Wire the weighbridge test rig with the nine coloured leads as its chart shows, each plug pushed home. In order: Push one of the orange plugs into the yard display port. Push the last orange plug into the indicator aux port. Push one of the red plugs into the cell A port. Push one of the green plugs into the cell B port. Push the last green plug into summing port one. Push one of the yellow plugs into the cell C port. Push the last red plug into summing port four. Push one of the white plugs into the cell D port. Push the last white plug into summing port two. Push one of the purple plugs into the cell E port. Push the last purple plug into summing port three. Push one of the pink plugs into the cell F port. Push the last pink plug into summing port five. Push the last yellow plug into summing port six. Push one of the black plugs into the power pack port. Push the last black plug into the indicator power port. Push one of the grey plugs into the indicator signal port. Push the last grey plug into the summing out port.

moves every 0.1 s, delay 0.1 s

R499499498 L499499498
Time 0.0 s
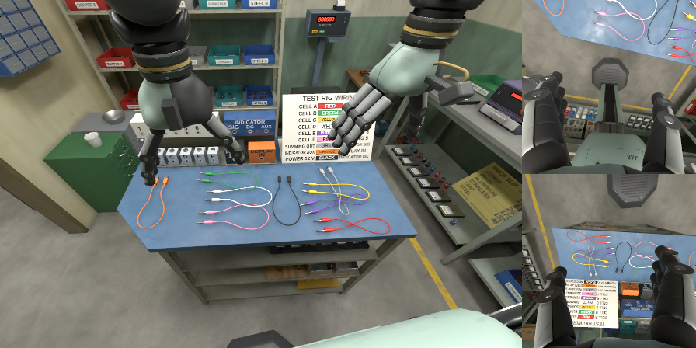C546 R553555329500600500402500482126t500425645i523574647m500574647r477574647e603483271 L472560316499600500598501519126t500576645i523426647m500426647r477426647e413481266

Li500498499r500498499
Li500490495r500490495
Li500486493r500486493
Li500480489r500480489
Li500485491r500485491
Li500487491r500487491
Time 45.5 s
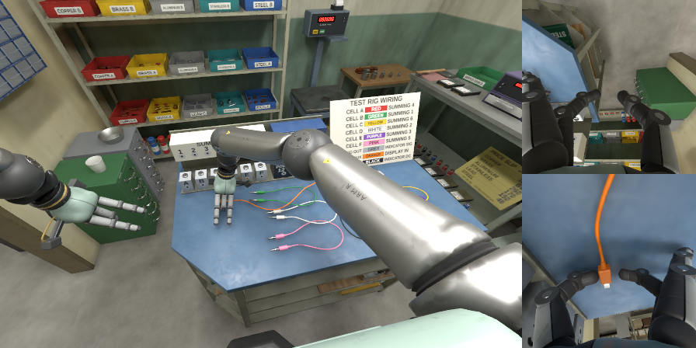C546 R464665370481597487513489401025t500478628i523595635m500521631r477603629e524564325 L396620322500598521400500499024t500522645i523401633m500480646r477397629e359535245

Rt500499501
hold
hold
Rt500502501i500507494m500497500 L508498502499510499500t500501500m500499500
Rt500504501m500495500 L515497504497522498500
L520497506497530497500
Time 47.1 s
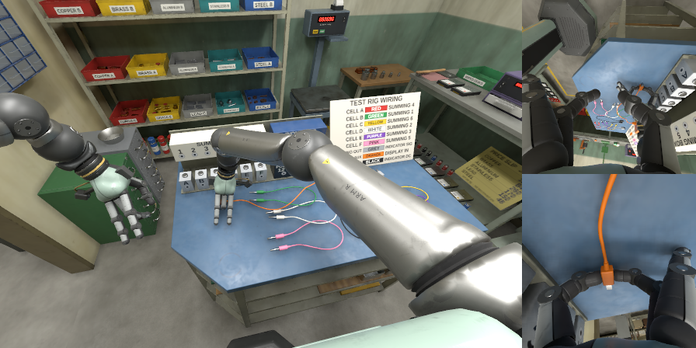C546 R464665370481597487513490401011t500483627i523593637m500512629r477596635e523565324 L423617332541591495493508599026t500523645i523401633m500479646r477397629e368530264

R503482496i500497502r500493504 L525498509512534486500
R504469495t500512493i500493504m500479487r500493504 L525498508514534485500
R504460492501498501500t500508495m500484491r500493504 L525497508515533484500
R506455487502494501500t500506497i500494503m500488494r500493504 L526497507516532483500e514502520
R510456483504488502500t500507496i500495503m500487492r500493504 L526497508518530482500e515502519
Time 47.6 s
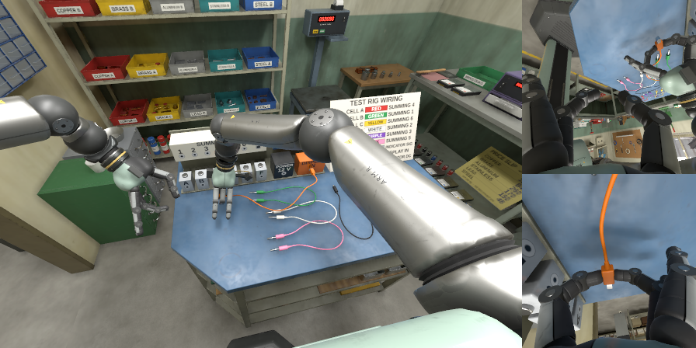C546 R465651367480597488515491402011t500484628i523585642m500512630r477585641e531556328 L437616336559579483553478582026t500523645i523401633m500479646r477397629e375531274

R515464478507477504500i500495502r500494503e534467506 L525497508519529481500e513506518
R519474473510466505500t500509495m500484491 L524498507519527481500
R522481470513459505500t500511494m500482489r500497501 L525498508521526480500
R523485469514456505500t500512493i500498501m500480487 L525498508522525479500
R524486468515455504500t500514492m500477485 L525498508523524478500
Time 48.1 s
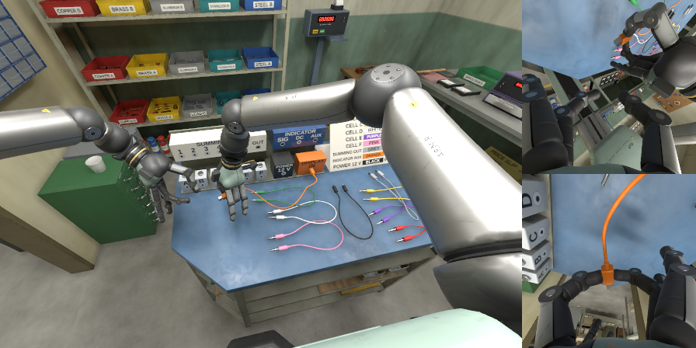C546 R473636354478597495566511426011t500484628i523579644m500512630r477578645e551539331 L451615341573563474568433530026t500523645i523401633m500479646r477397629e381534283

R524486469515455503500t500515490m500475482 L525498508523522478500
R523487469515456502500 L526499506523519478500
R521488471514459502500e521477491 L527501503521515480500
R519489475513464501500e518480491 L528505499515510485500
R515490479511471500500 L530509494510506491500
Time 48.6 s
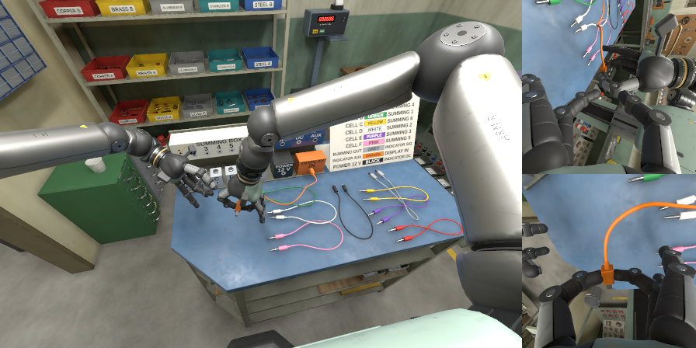C546 R484629339475597504597525501010t500484628i523578645m500512630r477577645e567525327 L465615345583544466538411476026t500523645i523401633m500479646r477397629e387543290

R509494488506483500500 L529510491505503495500
R503498496 L524510491502501498500
Rt500512493i500498500m500480487r500499500 L513506494
Rt500509495i500496501m500485491r500497501 L504501497
Rt500506496i500497501m500489494
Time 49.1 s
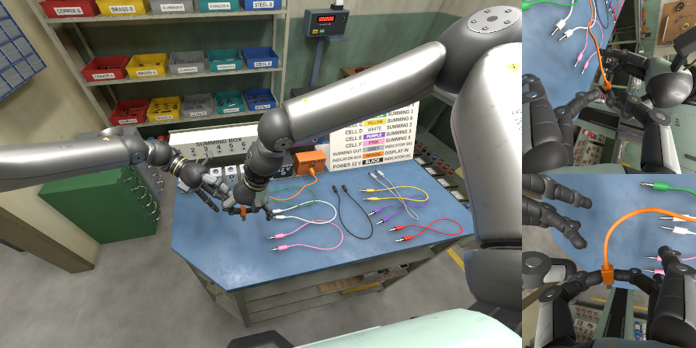C546 R487627335474596506594524524010t500484628i523576645m500512630r477577645e572521325 L476619341584541465531410468026t500523645i523401633m500479646r477397629e390549293

Ri500501500r500500501
Rr500501500
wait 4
R500499499i500501500r500501499
hold
R500500499
hold
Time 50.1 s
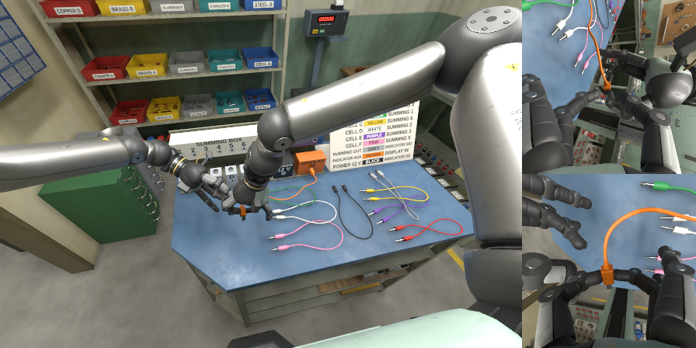C546 R487627335474596506594524524011t500483628i523578645m500512630r477577645e572521325 L476619341584541465531410468026t500523645i523401633m500479646r477397629e390549293

R500499499
L502500499
L507504496499499502500
L513508493498499503500
L516509491498499503500
